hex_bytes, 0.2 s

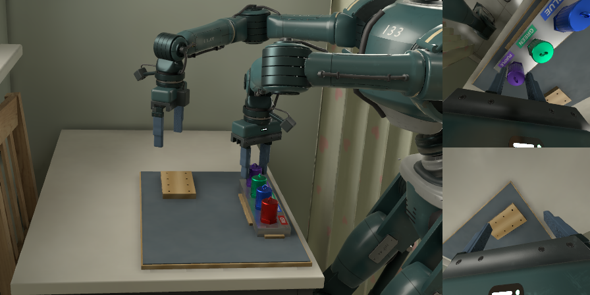R -100 504 1500, 0 100 0, 31 0 95, 110. L 103 555 1421, 0 100 0, -81 0 -58, 41. Base. Camera 622, 2 33 94, 100 -5 0

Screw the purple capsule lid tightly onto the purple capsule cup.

8008008008008008000068008008007FF7FD2DDA14800800800
